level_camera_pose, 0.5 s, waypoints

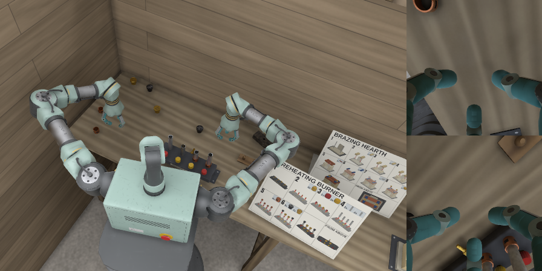R 239 1242 897, 0 100 -1, -18 -1 -98, 36, tips 0 -26 146, 23 13 146, -23 13 147. L -301 1271 964, 0 100 0, 23 0 97, 44, tips 0 30 146, 26 -15 146, -25 -15 147. Base. Camera 2232, 8 81 58, 99 -10 0
R560810474500600499482499402036t500500500i500500500m500500500 L425818491500600500523500597044t500500500i500500500m500500500 B500500500

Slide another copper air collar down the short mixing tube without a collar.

R559810474500600499482499402036 L396829493500600500526500597043
